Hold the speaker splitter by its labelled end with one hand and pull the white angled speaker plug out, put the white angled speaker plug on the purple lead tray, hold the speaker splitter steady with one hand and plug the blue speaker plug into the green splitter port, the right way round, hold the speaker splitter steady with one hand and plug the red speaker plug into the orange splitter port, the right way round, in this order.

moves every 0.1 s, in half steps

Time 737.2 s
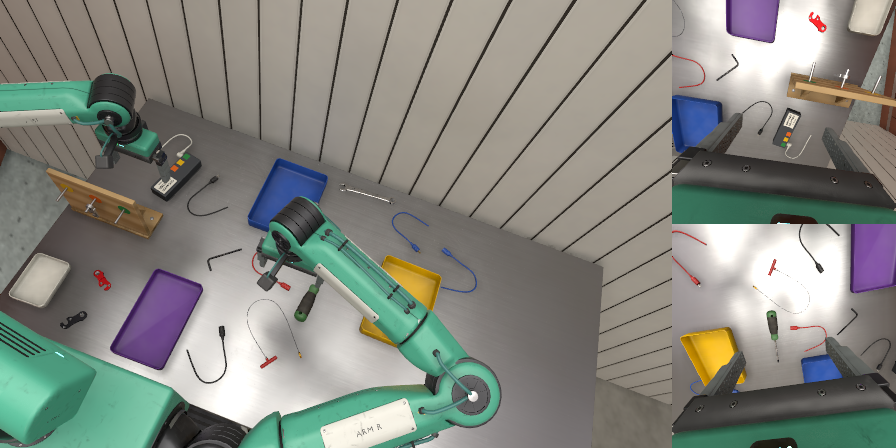C562 R511731336500600500406500534110e578690274 L427732393500600499406500534110e335688381

R499498498 L499498498
R499492498 L499494498
R497480499e499482503 L499480498e503484501
R497464499e499466504 L497462499e503468501
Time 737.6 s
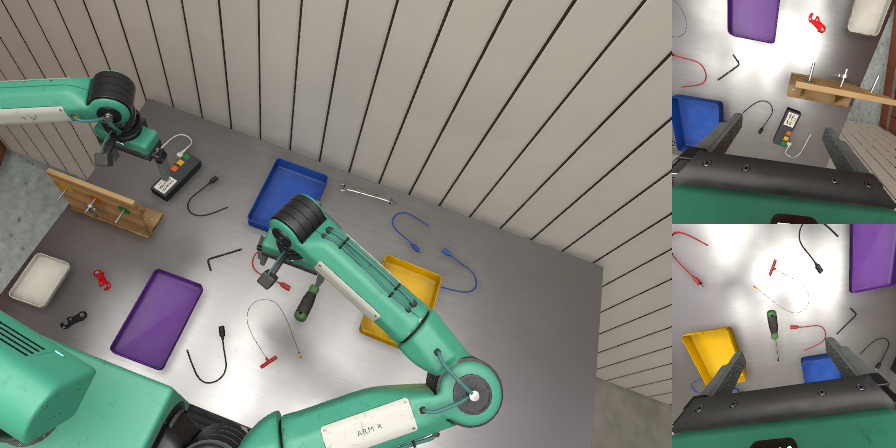C562 R511728336500600500406500534110e578689274 L427729393500600499406500534110e335686381

R497450497e499456504 L497448497e503456501
R499446496e499454503 L497446497e503454501
R499450498e499456503 L499452496e503456501
R499456498e499458503 L499456498e503458501
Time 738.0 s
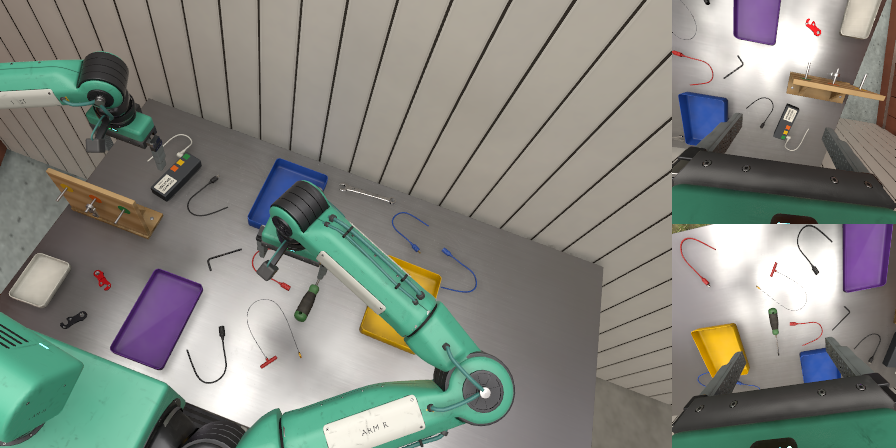C562 R511718336500600500406500534110e578679274 L427719393500600499406500534110e335677381

R499462498e499462504 L499462498e503462501
R497474499e501468502 L499474498e501468502
hold
hold
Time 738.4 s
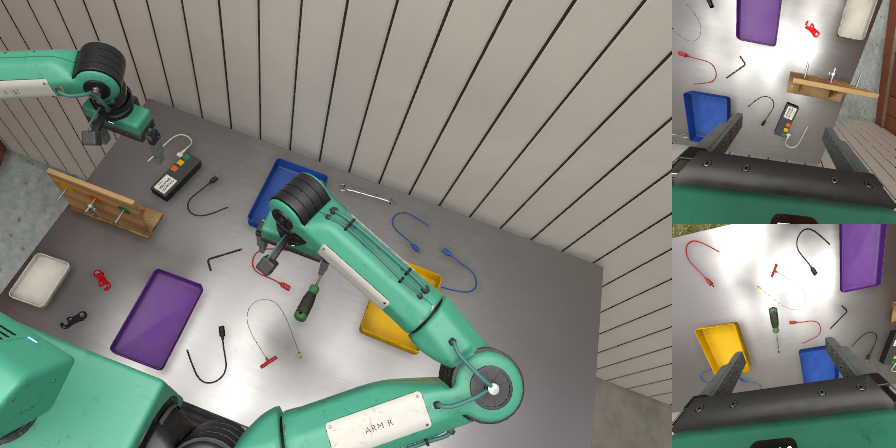C562 R511714336500600500406500534110e578673274 L427715393500600499406500534110e335670381

R499498498
hold
hold
B503502498
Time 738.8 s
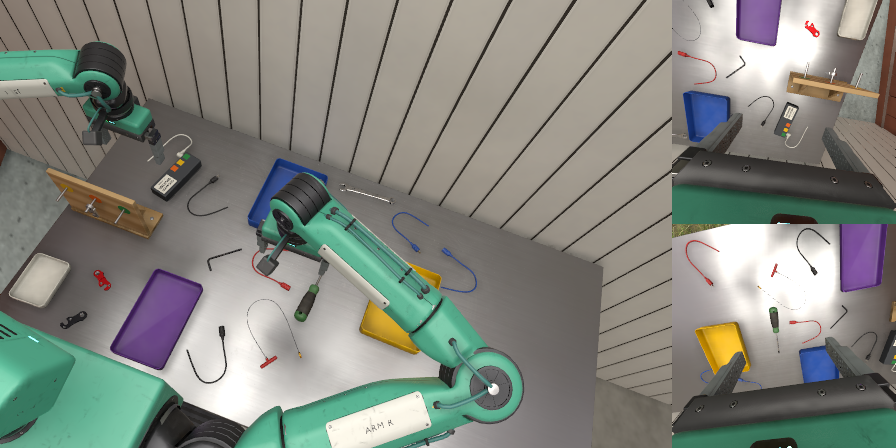C562 R511714336500600500406500534110e578673274 L427715393500600499406500534110e335670381

B513507493
B525514487
B533519482
B534519482
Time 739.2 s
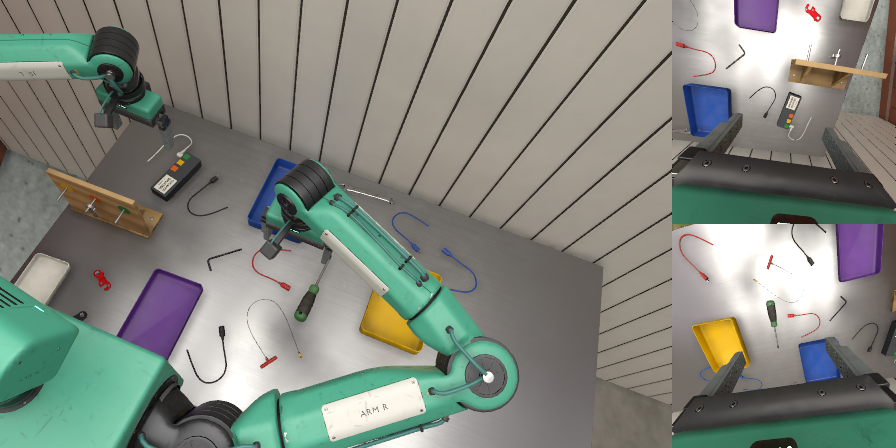C562 R513714345500600500407500537110e576673279 L431715405499600499407500537110e338670394

B526515486
B512507494
hold
hold
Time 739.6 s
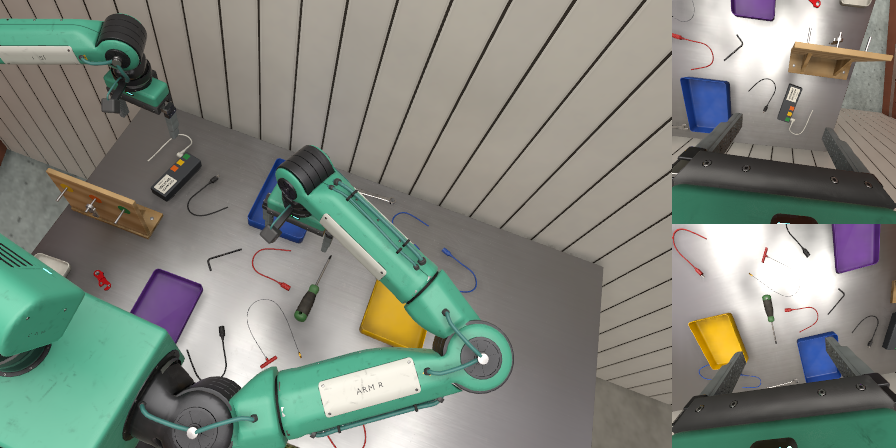C562 R513713348500600500408500539110e576673282 L432714410500600499408500539110e340670404

hold
hold
hold
hold
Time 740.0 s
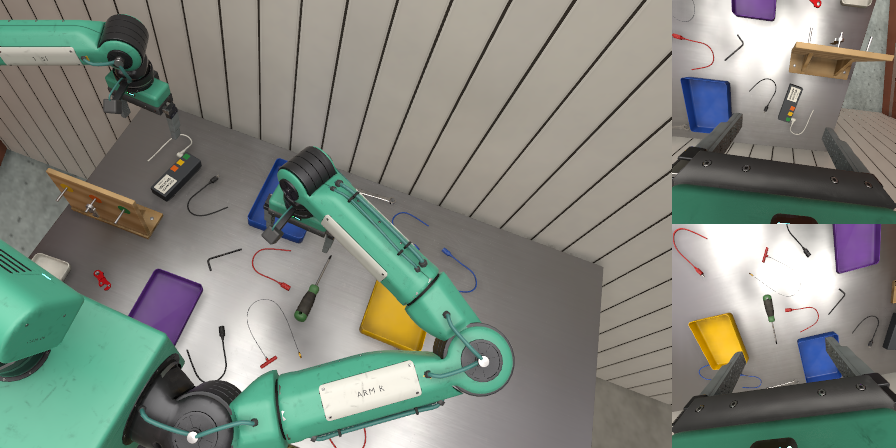C562 R513714349500600499408500539110e576673282 L433715411499600499408500539110e340670404

hold
hold
hold
hold
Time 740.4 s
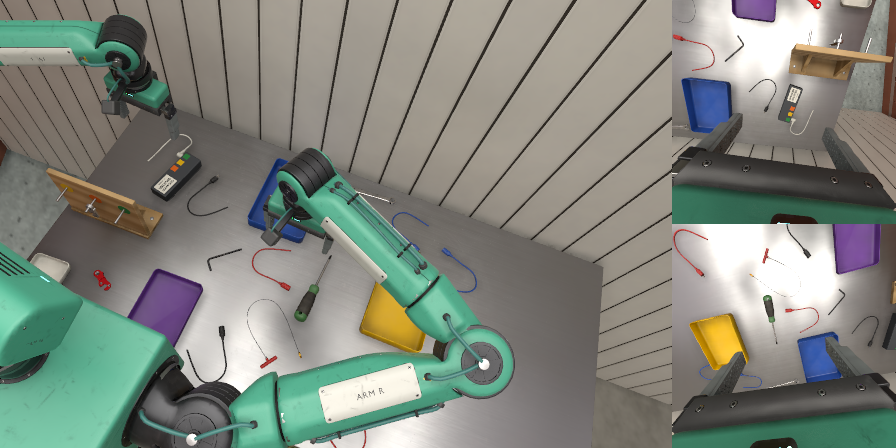C562 R513713348500600500408500539110e576673282 L432714410500600499408500539110e340670403

R486508509500488500470 L499508504500490500465
R472520518501476497500 L499516509500478500500
R456532531503460497500 L497528518500462500500
R442540540505448496500 L497538524500450500500
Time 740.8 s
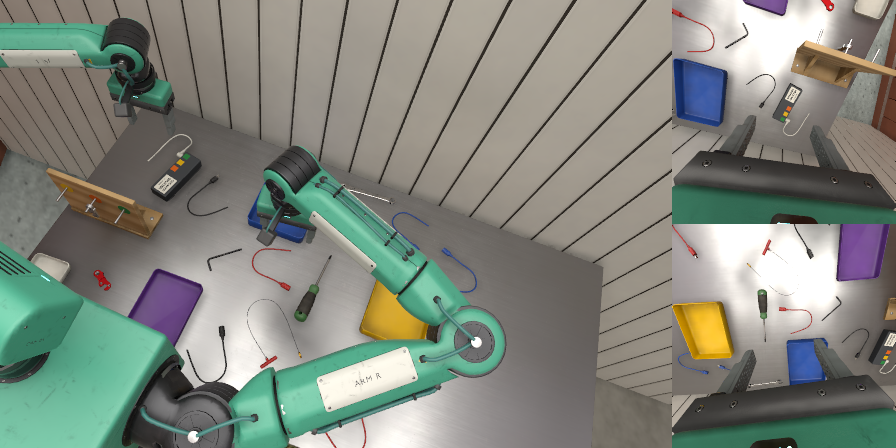C562 R507719353502600501402501518080e574674289 L433719413499600499402500519075e340671404

R433548547505440496500 L499548528500440500500
R430550550504436494500e466516589 L500550532502436499500
R430552550504434494500e461512586 L500550532502434499500
R429550548506434494500 L497548530500434500500
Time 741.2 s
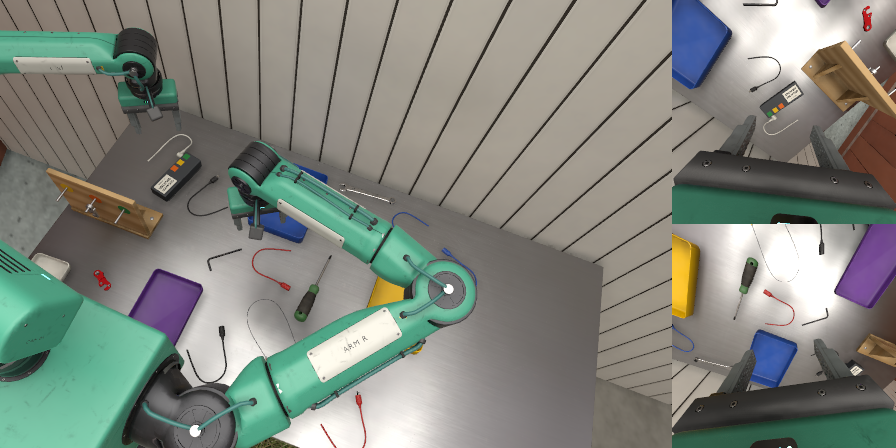C562 R492730364504600505404505472080e567676307 L433730420499600499404499473075e341675405

R429552548506434492500 L499548530499434498500e506514504
R430552550504436492500 L501550529501434497500
R430552550503436491500 L499550530502434499500
R430550550503434491500 L499550530500434500500
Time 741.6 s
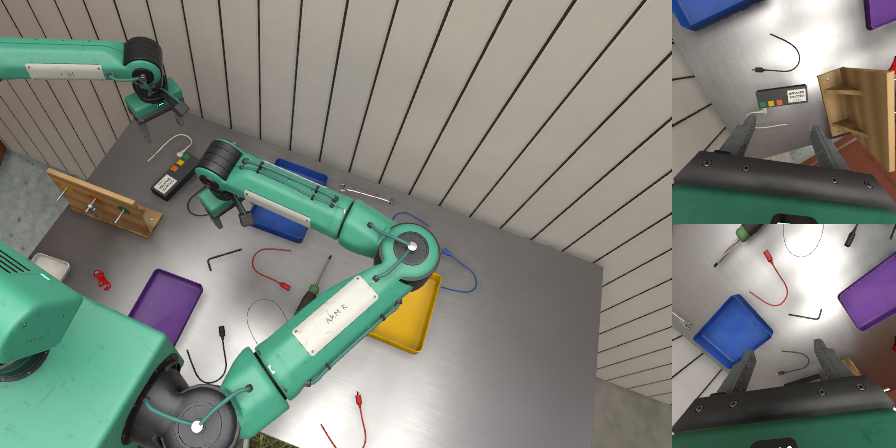C562 R478741376507599510429512431080e557681324 L433741427500600499428499431075e342679406

R430552550503434489500 L500550532500434500500
R432552550503434489500 L500550532502434499500
R432552550503434489500e433518560 L501548529502434499500
R432552550501436489500 L501548529502434499500e516516505
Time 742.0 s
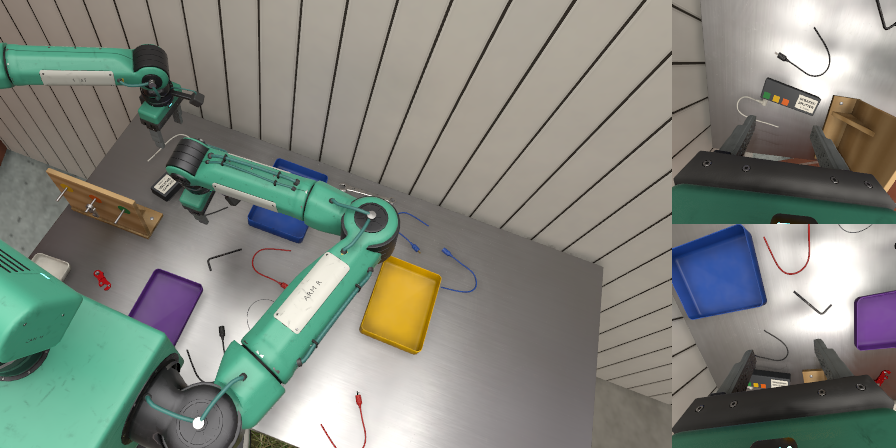C562 R463753387509599514471516406080e543686339 L433752434500600499469499405075e344684407

R432550550502438487500 L501550529500436500500
R432550550502436487500 L501548529500436500500
R432550550499436485500 L501550529500434500500
R435550551499436485500 L502548531502434499500
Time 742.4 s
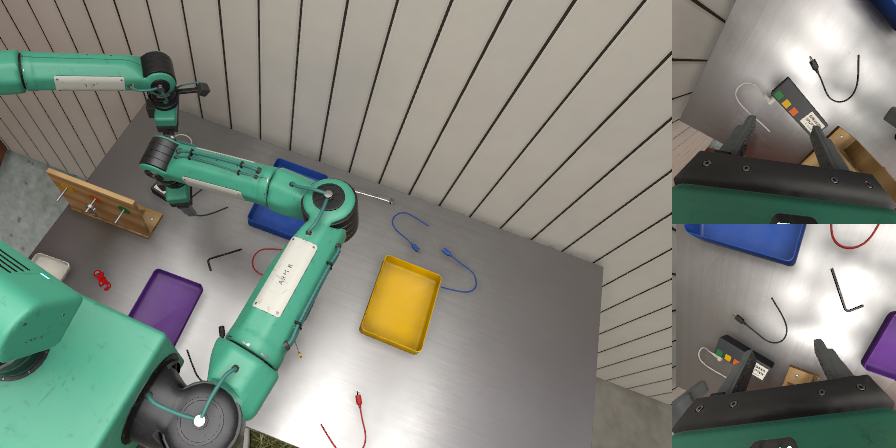C562 R448764398512598518519515403080e526691350 L433764441500600499518499402075e347688408

R435550551501436485500 L501548529502436499500
R434548549501438483500 L501548529502436499500
R434548549498438482500e411520529 L501548529502436499500e516518503
R434548549498438482500e409520523 L501550529500434500500e529526505
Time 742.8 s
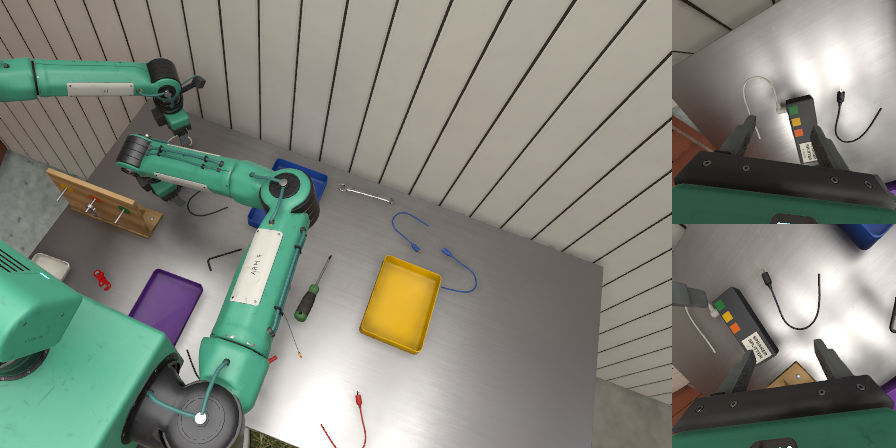C562 R433775409515596522562508422080e508696357 L432774448500600500561500421075e350693409

R441544546499442484500e417522517 L502544527500440500500
R452538539499452485500 L503538522500450500500
R466526526501466489500 L502524514502464499500
R480516515500480494500 L502516506502478499500
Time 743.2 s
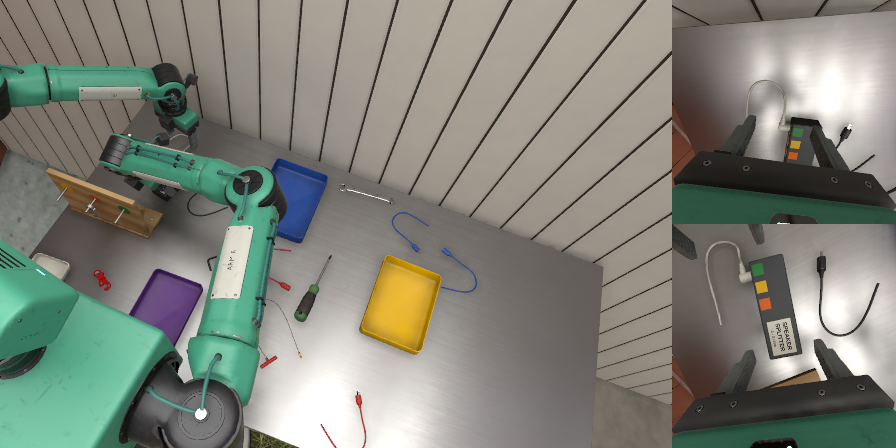C562 R424783417517595526584500445080e492700360 L433782452500600499584499446075e355697409

R494504508501492497500 L501502504503490501500
R500500500
hold
hold
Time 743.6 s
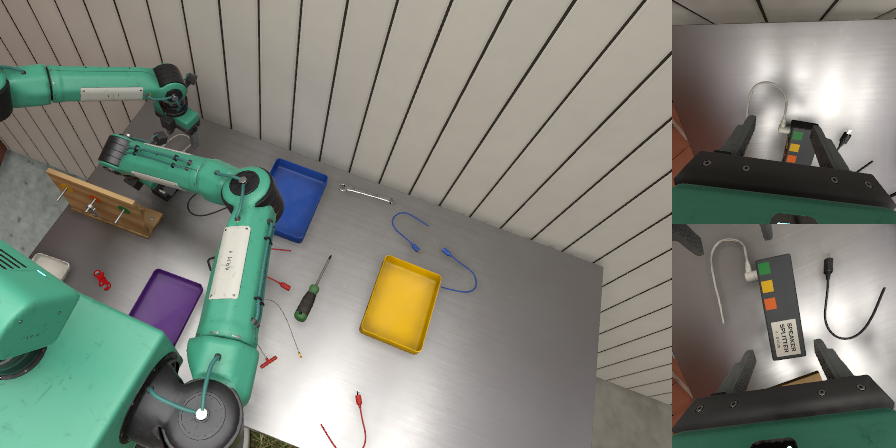C562 R423783417517595526585500447080e490700360 L433783453500600500585500448075e355697409

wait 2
R503496497 L501496496
hold
L501496496
hold
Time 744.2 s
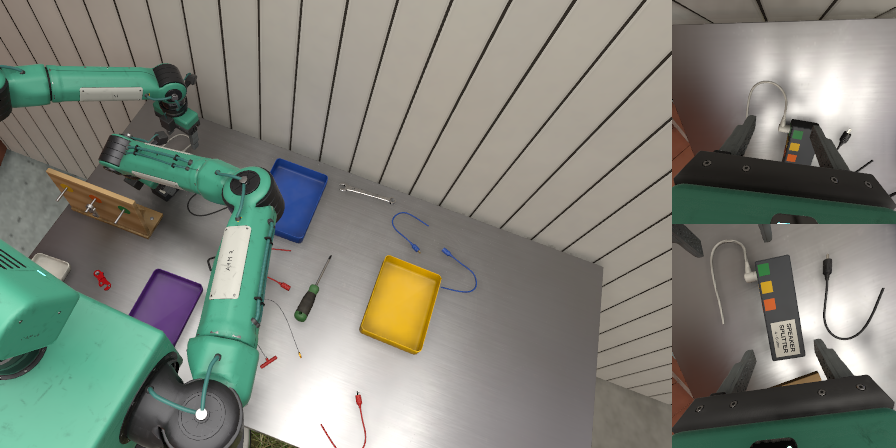C562 R423783417517595526585500447080e491700360 L433782452500600500585500448075e355697409

hold
R504502499500498500494 L501500497500500500460
R508506504 L501502497500500500460
R513516508 L502506499500500500460
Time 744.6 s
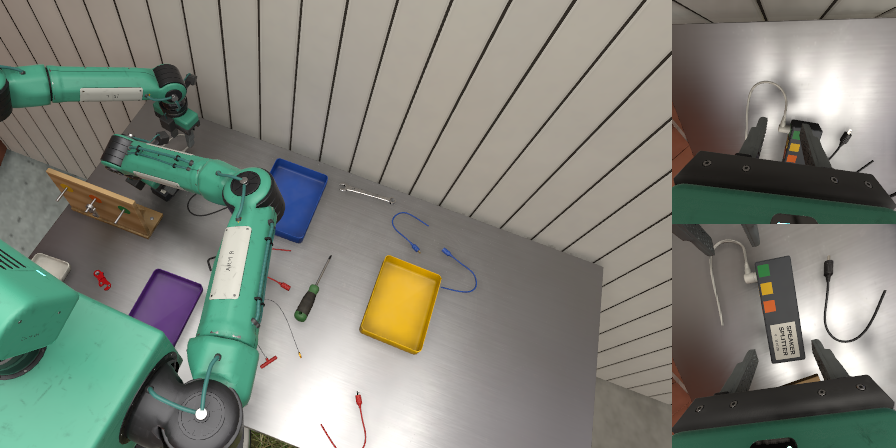C562 R424784418516595526585500448074e491701360 L433783452500600500585500448034e355697409

R514526512500502500500 L502510499500500500473
R514532510 L504516499
R509534510 L503518497
R506526506 L501522497
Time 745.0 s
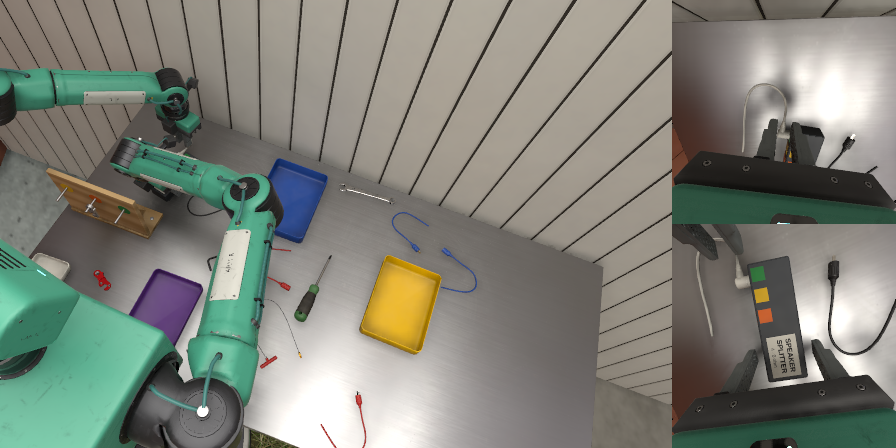C562 R427791421517595526585499447074e490705359 L433787453500600500585500448018e356699409

R505514503501500502466 L501524497
L501526496
R502500499 L500524494
L501520496
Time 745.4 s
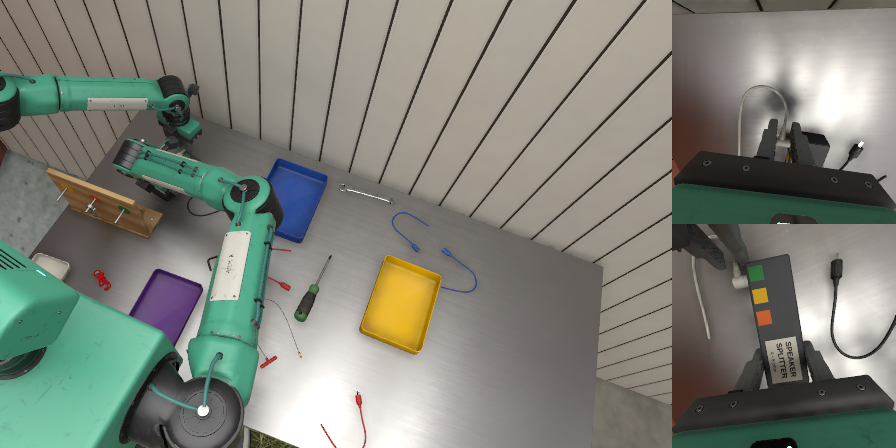C562 R427793422516595526585500447052e490707359 L433793452500600500585500448018e357703409

L501512497
L499506498
L499500498
hold
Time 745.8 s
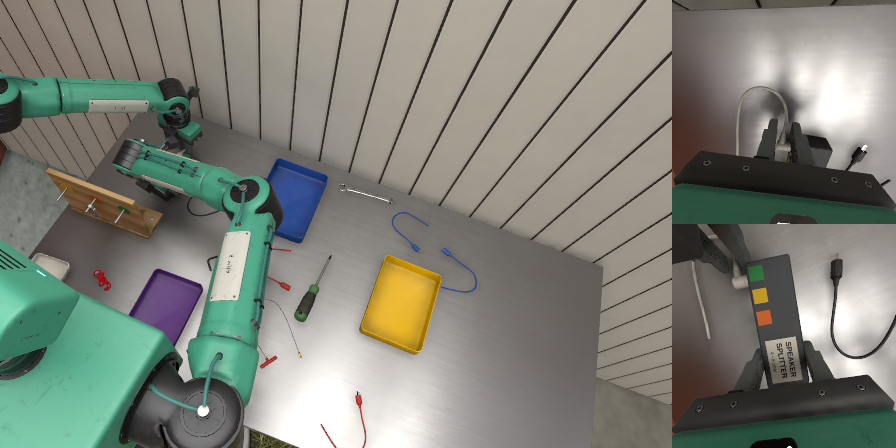C562 R427793422516595526585500447051e490707359 L433794452500600500585500448018e358704409

L501496497500500500482
hold
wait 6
L499498498
hold
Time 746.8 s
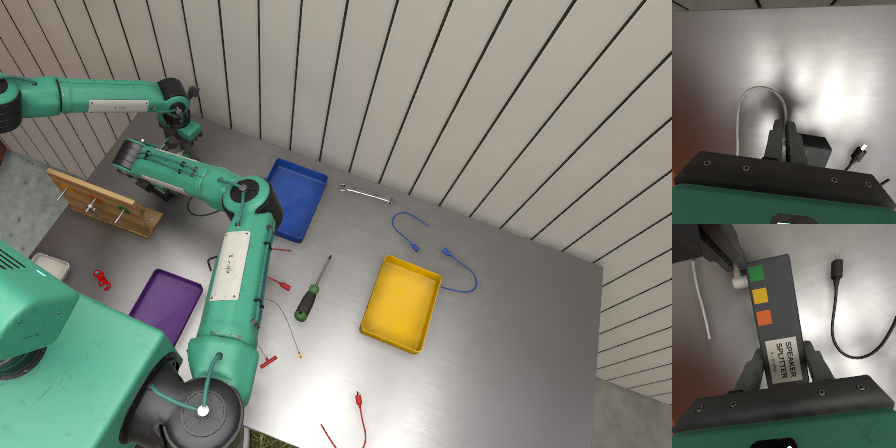C562 R427793422516595526585500447051e490707359 L433794452500600500585500448006e358704409

L496498501
L492498502
L489498506
L485498507
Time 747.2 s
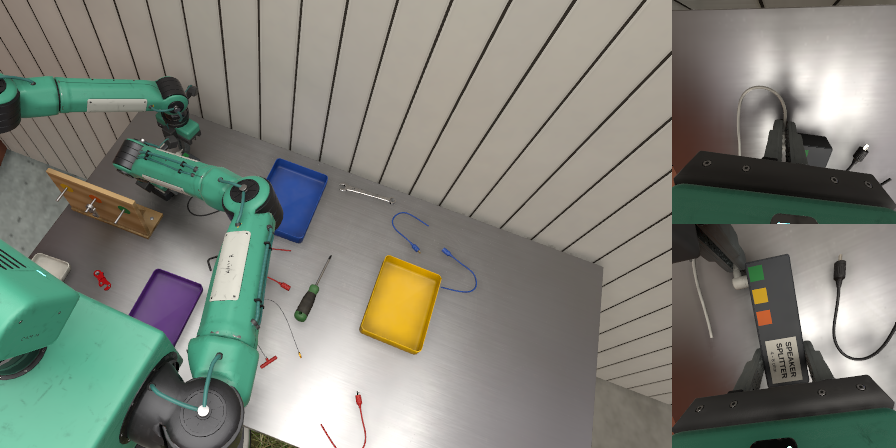C562 R427793422515595526586500449051e490707359 L432794453500600499585499448006e357704409

L482498510
L479498513
L478498516
L484498509
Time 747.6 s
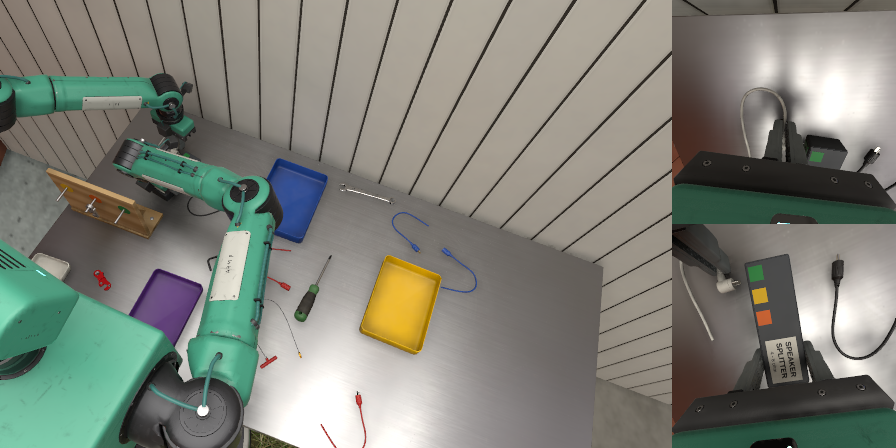C562 R427793422516595526585500447051e490707359 L428794456500600500585500448006e355704409

L490498503
L494496500
L497496499
hold
L501498497
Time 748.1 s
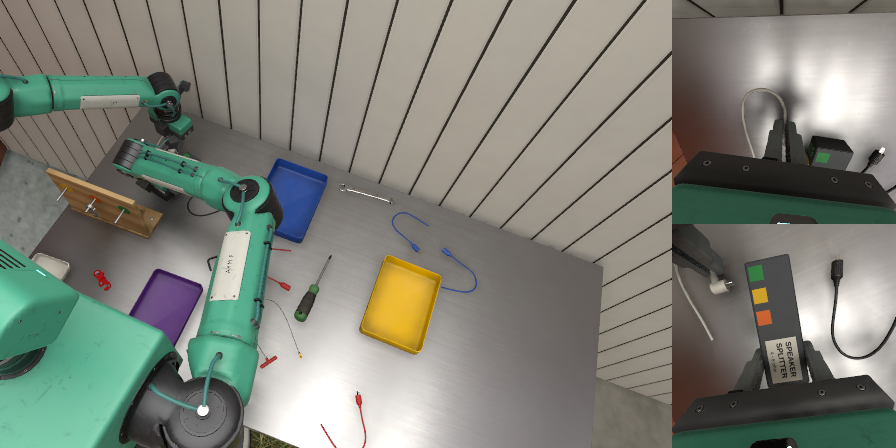C562 R427793422516595526585500447051e490707359 L427794456500600500585500448006e354704408

hold
R501498496500500500522
L501492496
R501498497 L498482494
L494464494
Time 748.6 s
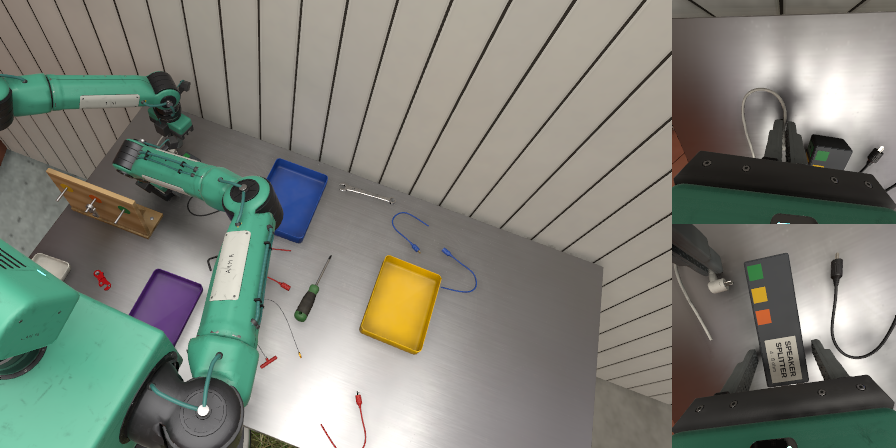C562 R427793422516595526585500447073e490707359 L427793456500600500585500448006e353703408

R501494497 L491446492
R498484492 L491438490
R498470488 L490442489
R501452483500502500500 L494456489
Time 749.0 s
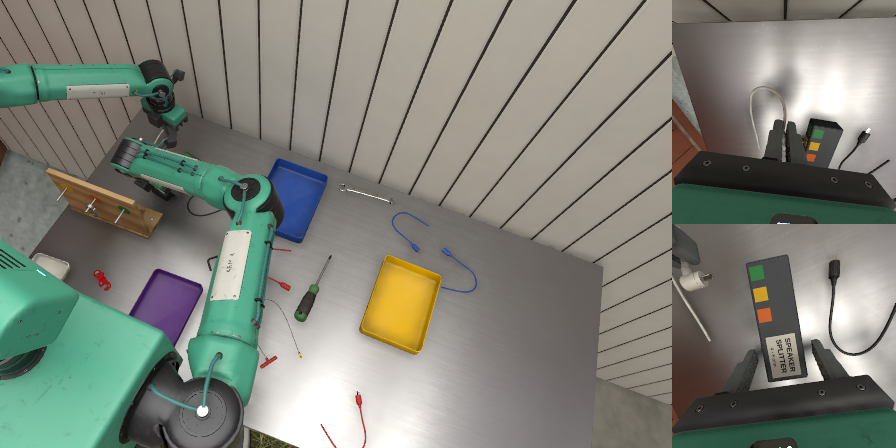C562 R427790421516595526585500447073e491705359 L424781455500600500585500448006e348697408

R510442478501504502476e523462501 L498472488
R534444474501510504500e544462498 L504472480
R562454471500518506500e570466490 L507464468498498501500
R594470472499526509500 L507454456496496501500
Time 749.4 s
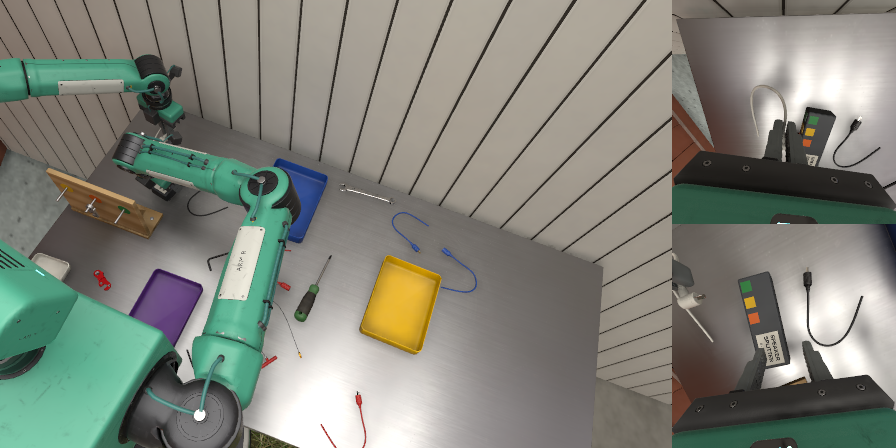C562 R433779416516595525581502441049e501697358 L425776451500600499585500448006e346694408

R615480473499532509500 L509442449496496501500
R625494472499536509500 L509444438497496503500
R626496474499538511500e604496458 L510442434497494503500
R626496474499540511500e602496450 L510446427494494502500e492470496
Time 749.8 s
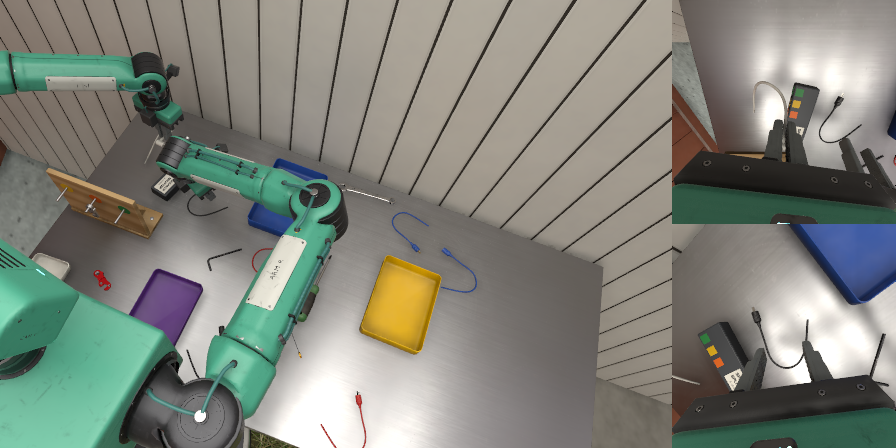C562 R458777410514597521563508423049e524695351 L426764439499600497587500451006e342688407

R624496474499538511500e596500446 L510452421494496502500
R627496476499538511500e590502441 L514458413496496501500
R627500476499538509500e586502436 L515470409496496501500
R623498479499538509500e574500438 L516478407494496502500
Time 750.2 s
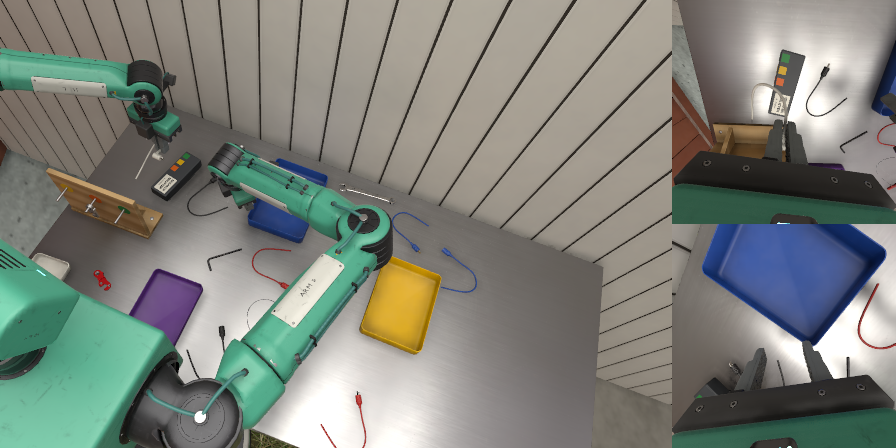C562 R485776405512598518538512408049e544694338 L429755422498600495589499454006e340682406

R623500479499538509500 L515486405495494504500
R623498479499540509500 L516488402494494502500
R623502479499540509500 L516496400494496502500
R622498481499542509500e548504440 L514496401494496502500
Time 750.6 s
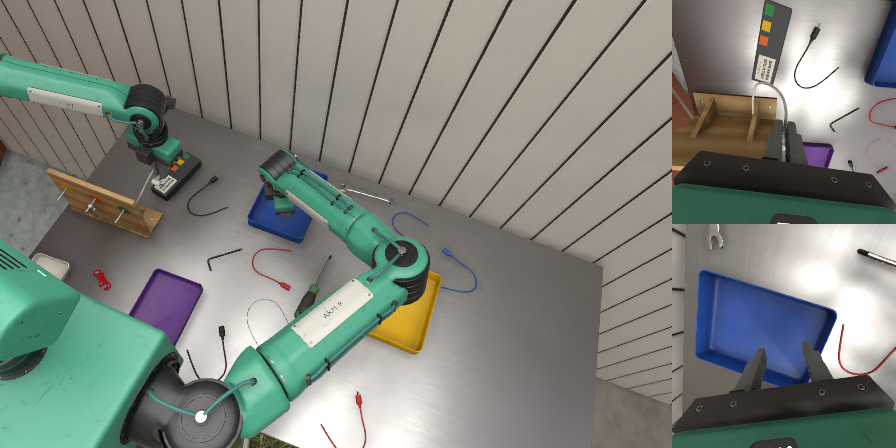C562 R511776401510599514509513401049e559695323 L432753401497600491591499458006e342680406

R622500481499542509500e542502442 L514498401494496502500
R625500482499542509500e538502443 L515498398494496502500
R625500482497540509500 L517498396494496502500e542494507
R622498481496540508500 L515498396494496502500
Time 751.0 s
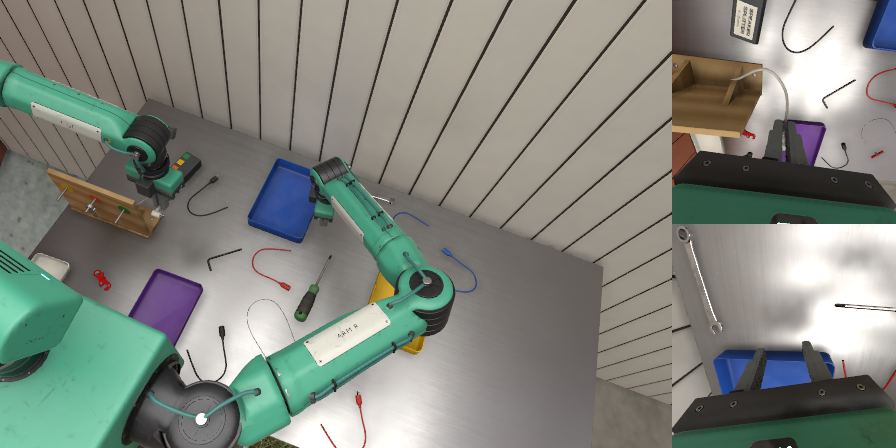C562 R538777397506599509477510403049e568695310 L435753380495599487592499461006e349680407

R622500481498540507500 L515500396496496501500
R624506481498542507500 L513504393496496501500
R624506481496542508500 L515502392494494502500
R622510481496540506500 L517506389494494502500
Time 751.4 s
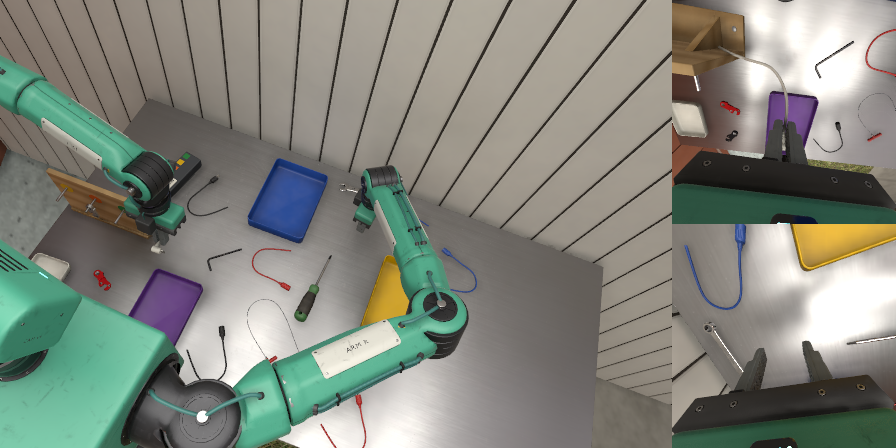C562 R564778394502600506448506415049e572697301 L439753357494599484593500464006e362679409

R618516482496540506500 L517510389494496502500
R608520482497536505500e496516506 L515512396496496501500e587508495
R592520485497530503500 L510514408496498501500e580508493
R561512488499522503500 L506512435496498501500
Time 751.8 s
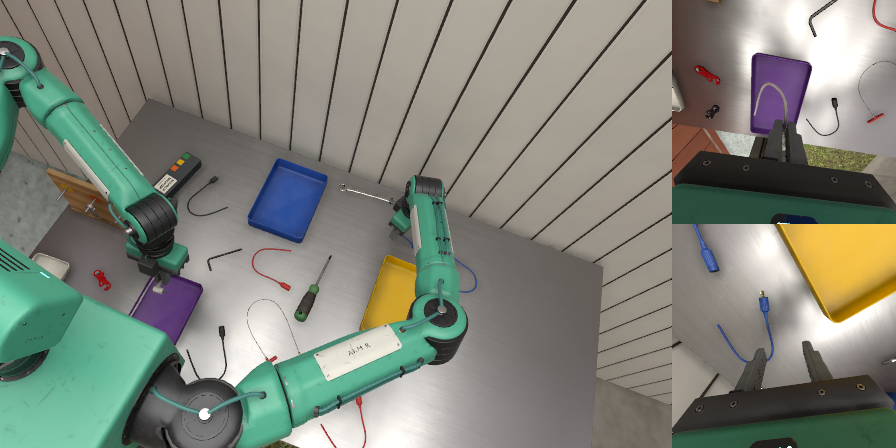C562 R588782390498600503428501431049e572701301 L442756336493598482594500466006e380681408

R535508493498514501500 L502510461
R516502497 L498504482
R502498499
hold
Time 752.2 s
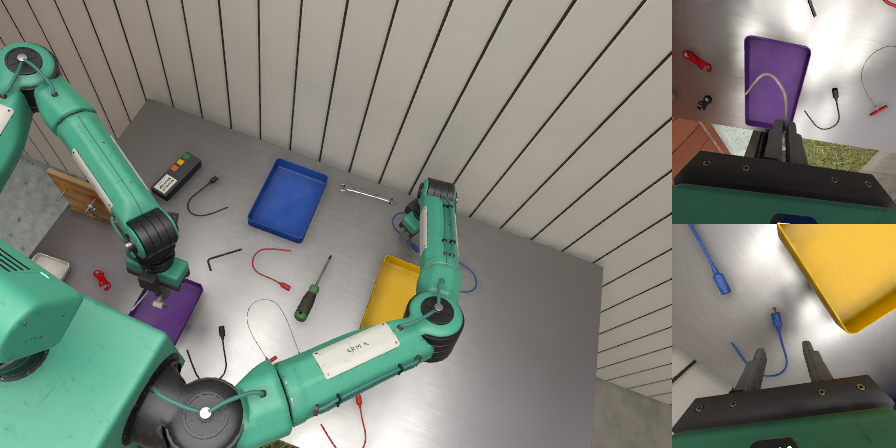C562 R593784390498600502424500435049e571702302 L443757331493598481594500467006e385682407

hold
hold
hold
R494496500 L496500501
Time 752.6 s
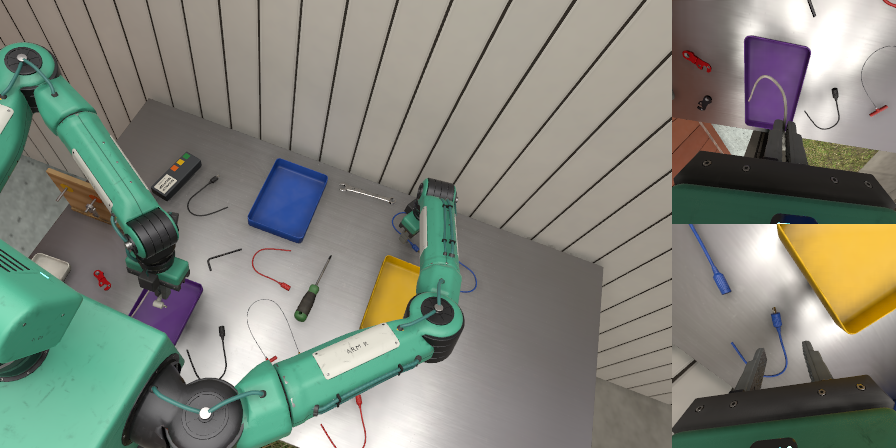C562 R593784389498600502424500435049e571702301 L443757331493598481594500467006e385682407

R492496501
L496500499
hold
hold
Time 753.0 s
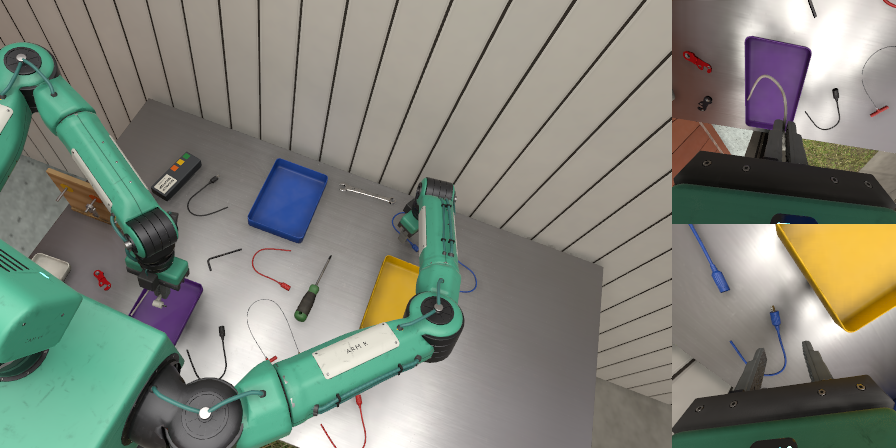C562 R592783390498600502424500435049e571702302 L443757331493598481594500467006e385682407

hold
hold
hold
L496512501
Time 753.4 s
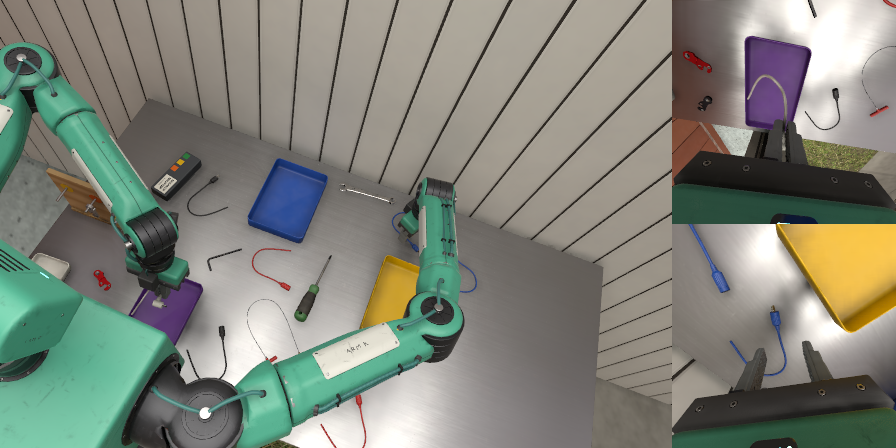C562 R592784390498600502424500435049e571702302 L443757331493598481594500467006e385682407

L497530503502498499500
L497554505508496498500
L497574505511498496500
L499592504516498493500
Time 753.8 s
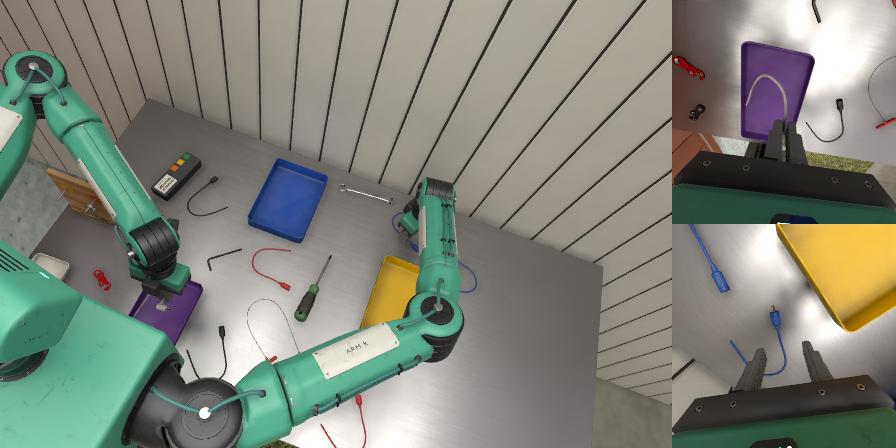C562 R592784390498600502424500435049e571702302 L443768332494599485595501468006e387688407

Re496504506 L499600504518498492500e534552493
L499596503518500492500e535548491
L499580503516500493500
L499558503511500496500
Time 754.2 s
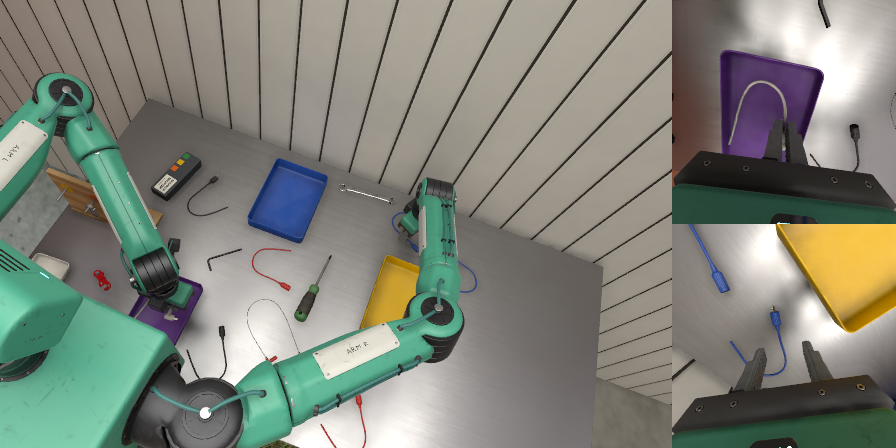C562 R592784390498600502424500435049e571702301 L443789333499600497595500469006e394699405

L498538501506500498500
L497522499
L497510499
hold
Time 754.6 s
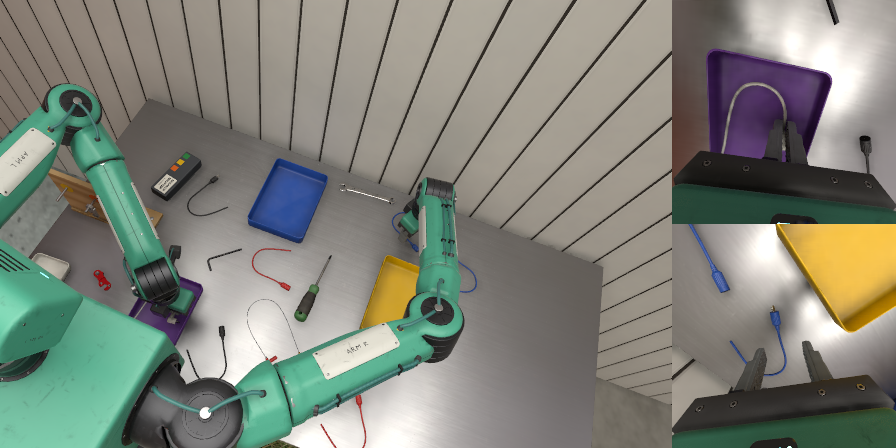C562 R592784390498600502424500435049e571702301 L443794333500600500595500469006e395704405

hold
hold
R499502498500500500465 L497498499500500500516
R501506497
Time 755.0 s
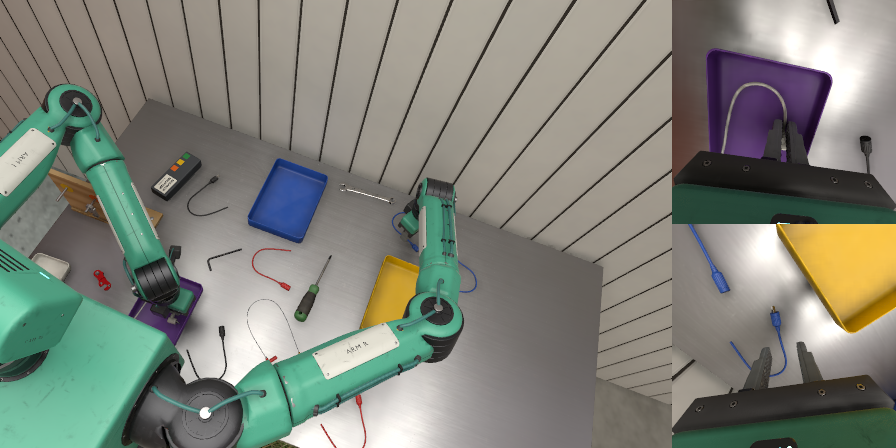C562 R593784390498600502424500435024e571703302 L443794333500600500595500469018e395704405

R504512494499500498500 L498490501
R509518495497500497500 L498476501
R509524495 L499454503499502498500
R505526496497502499500 L501436510497504497500e477444512
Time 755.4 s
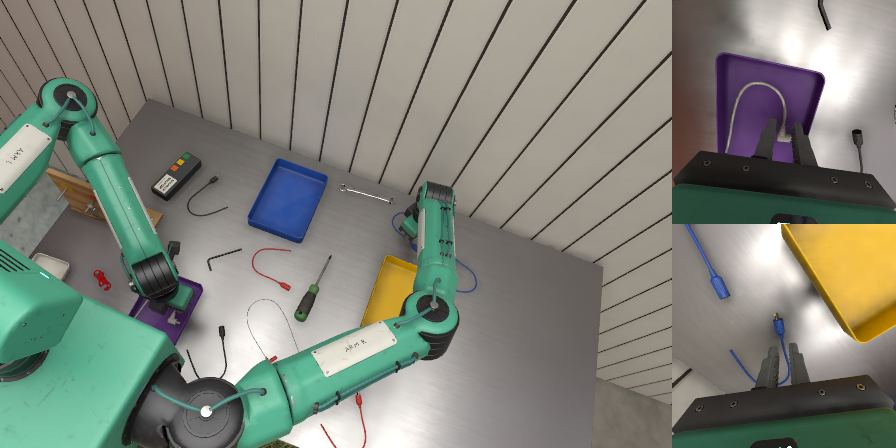C562 R595789389499600501424500435014e570705303 L443788334501600499595499468022e394701405

R503526495499502498500 L510426530489512491500
R499522498 L519426551482520485518
R497516499 L524434574476528478500
R496508499499500498485 L532442591472534473500
